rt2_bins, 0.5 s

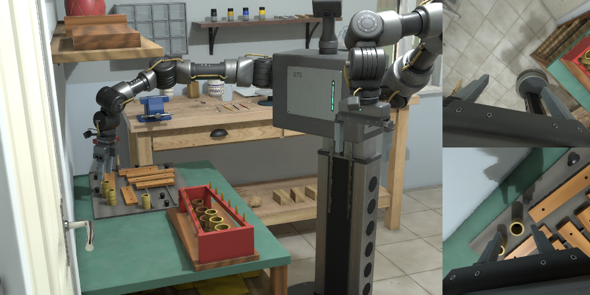R 583 -607 103, 7 -13 -99, -86 -52 1, 59. L 500 389 364, 0 0 -100, 0 -100 0, 110. Base. Camera 1559 967 740, -68 -67 -29, -70 72 -3

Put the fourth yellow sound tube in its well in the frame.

0 128 128 122 130 127 128 117 128 128 128 128 128 128 0 128 128 128
